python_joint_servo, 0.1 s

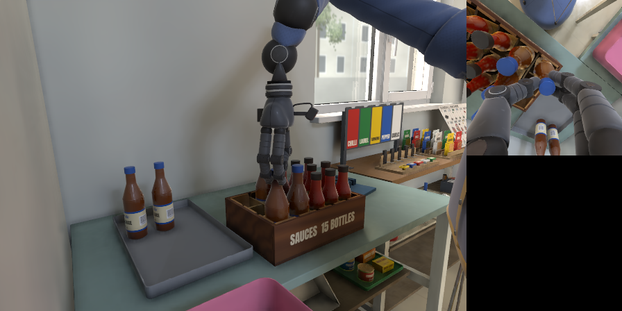R joints 128 20 -112 133 -59 20 107, 510 11 204, 1 3 -100, -8 100 3, 13, tips 0 -18 175, 15 17 177, -15 19 177. Torso joints 572. Base. Camera 261 600 387, 52 -83 -21, -85 -52 -4
arm.servo_j([2.239, 0.348, -1.949, 2.318, -1.026, 0.347, 1.876])
arm.gripper.move(0.013)
arm.move_thumb(0.000, -0.018, 0.175)
arm.move_index(0.015, 0.017, 0.177)
arm.move_middle(-0.015, 0.019, 0.177)
torso.move(0.572)
base.move(0.000, 0.000, 0.000)

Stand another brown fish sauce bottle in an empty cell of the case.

arm.servo_j([2.235, 0.348, -1.951, 2.319, -1.026, 0.341, 1.875])
arm.gripper.move(0.000)
arm.move_thumb(0.000, 0.005, 0.164)
arm.move_index(0.015, -0.002, 0.170)
arm.move_middle(-0.015, -0.002, 0.169)
